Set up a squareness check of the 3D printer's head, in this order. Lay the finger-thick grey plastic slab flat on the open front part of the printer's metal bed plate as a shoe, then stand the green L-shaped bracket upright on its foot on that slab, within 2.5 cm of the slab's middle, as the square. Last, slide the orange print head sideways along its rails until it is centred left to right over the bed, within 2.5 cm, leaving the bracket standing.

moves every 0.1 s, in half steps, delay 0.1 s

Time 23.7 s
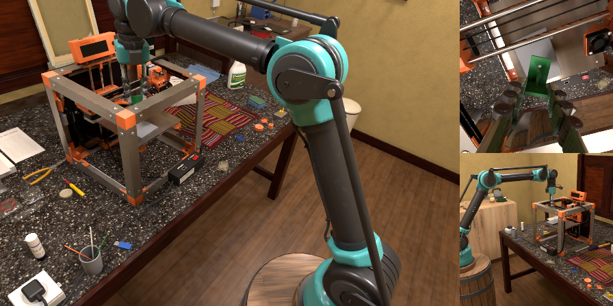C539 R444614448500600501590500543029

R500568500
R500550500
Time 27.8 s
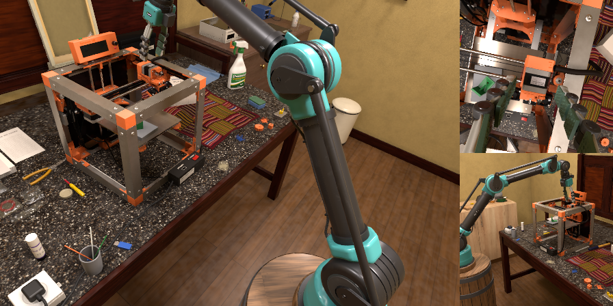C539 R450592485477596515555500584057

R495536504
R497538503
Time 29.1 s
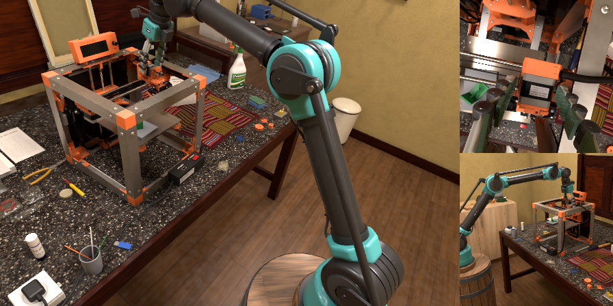C539 R448604486477596515555500584057

hold
hold
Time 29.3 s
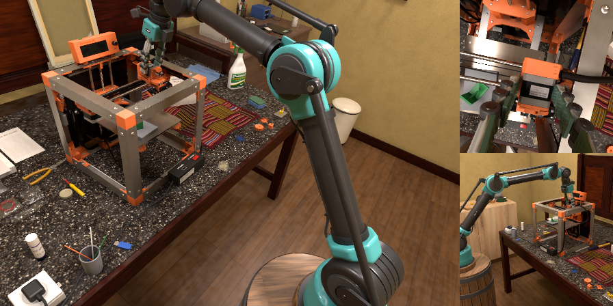C539 R448604486477596515555500584042

hold
hold
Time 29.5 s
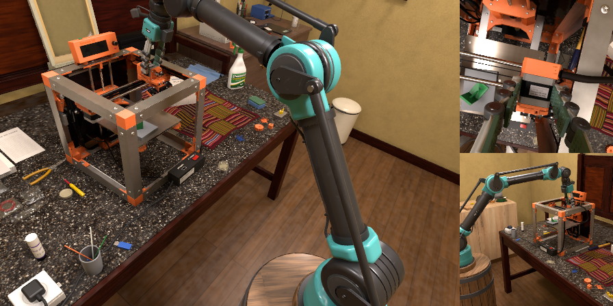C539 R448604486477596515555500584042

hold
R499496492
R492496484
R482496468
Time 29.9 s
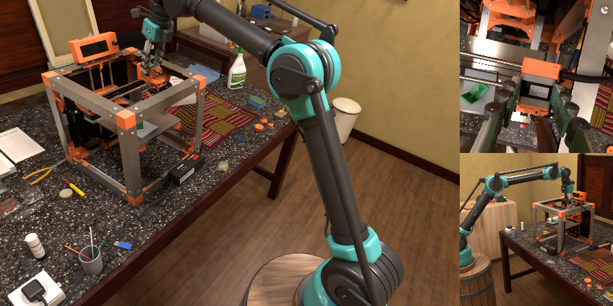C539 R448604486477596515555500584042

R476496457
R469496449
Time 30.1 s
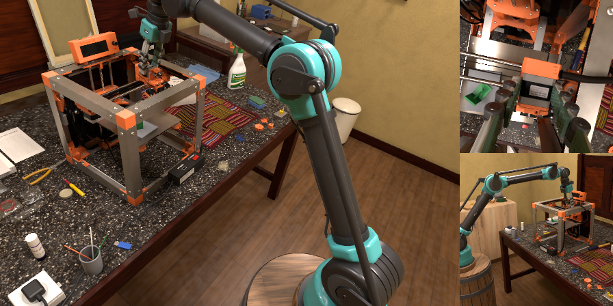C539 R446604483477596515555500584042

R468496446
R468496446
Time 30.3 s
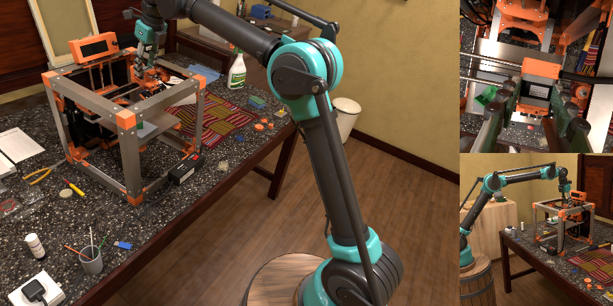C539 R443604479477596515555500584042

R472496451
R478496461
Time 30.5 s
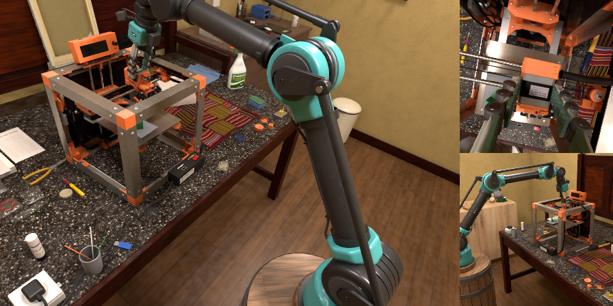C539 R440604474477596515555500584042

R486496473
hold
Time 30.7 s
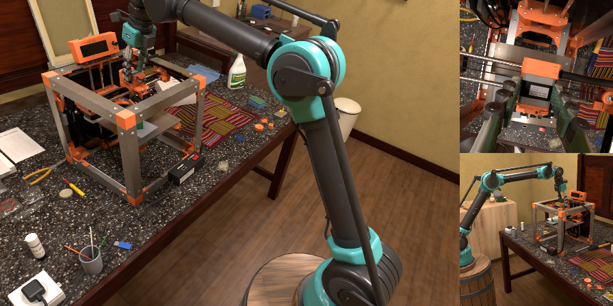C539 R437604470477596515555500584042

R500496494
hold
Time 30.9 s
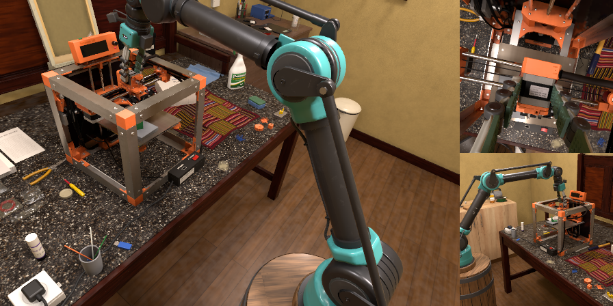C539 R436604468477596515555500584042

hold
R501496496500500500516
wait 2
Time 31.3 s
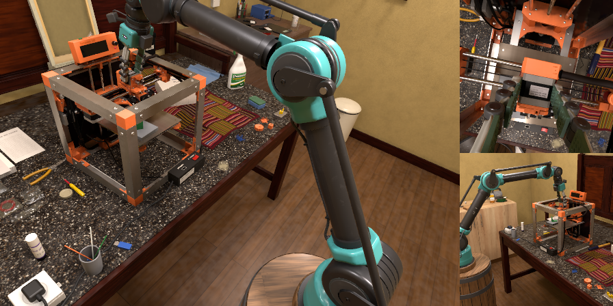C539 R436604468477596515555500584042

hold
hold
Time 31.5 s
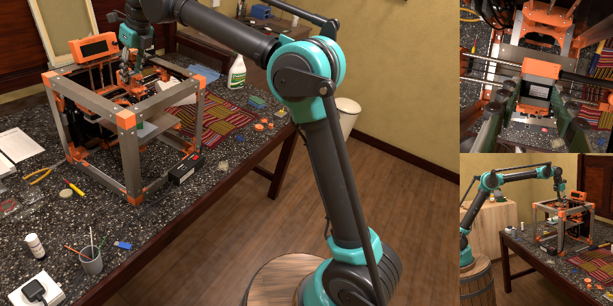C539 R436604468477596515555500584044

hold
hold
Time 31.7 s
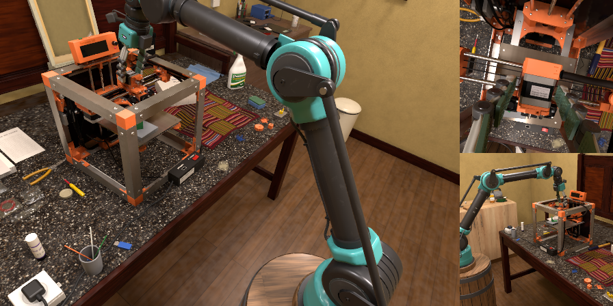C539 R436604468477596515555500584057

hold
R504494499
R504488499
R506474498500500500508
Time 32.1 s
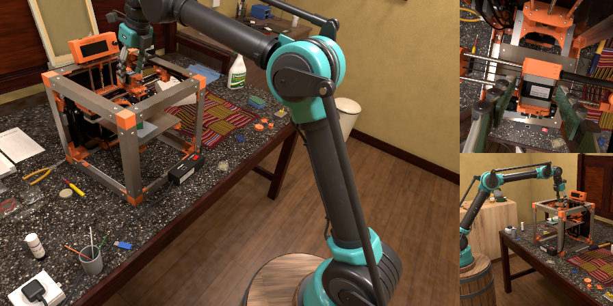C539 R436603468477596515555500584058

R507456495
R514438491501500502529
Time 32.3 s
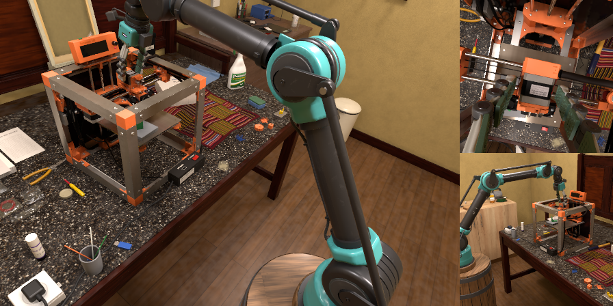C539 R436601468478596515555500584058

R521426486
R526420484500500500540
